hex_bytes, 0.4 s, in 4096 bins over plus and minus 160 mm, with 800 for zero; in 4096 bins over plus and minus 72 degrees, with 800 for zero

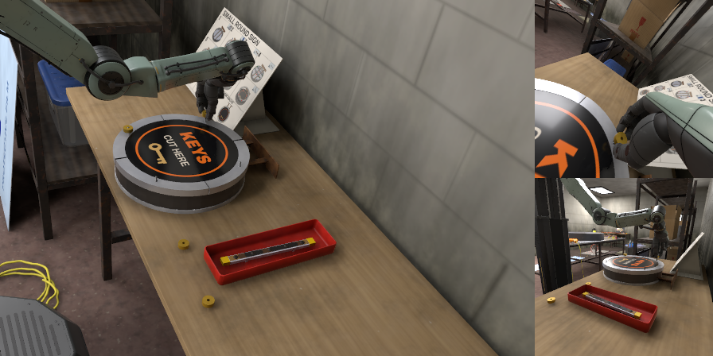R -55 791 1374, 0 100 0, -41 0 91, 18, tips 20 37 148, 30 75 150, 8 73 149, -13 51 67. Base. Camera 908, 9 59 80, 99 -16 0

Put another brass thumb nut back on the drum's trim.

7FD80F864800800800F9480080080080080080080080080080080C801800800800
